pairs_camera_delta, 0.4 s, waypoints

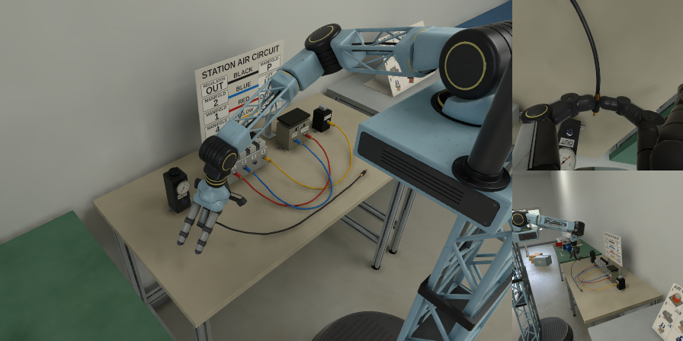R -144 163 1274, -15 75 65, -42 55 -73, 5, tips 0 -16 157, 30 126 155, 0 12 159, -30 126 155. Base. Camera 1008, 0 -78 -63

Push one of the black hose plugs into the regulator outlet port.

position x=-54 y=-21 z=+72 rotation rx=+0.2 ry=+14.2 rz=+11.5 grip=-5 thumb thumb_x=+0 thumb_y=+17 thumb_z=-10 index index_x=+0 index_y=+1 index_z=-1 middle middle_x=+0 middle_y=-26 middle_z=-18 ring ring_x=+0 ring_y=+0 ring_z=+0
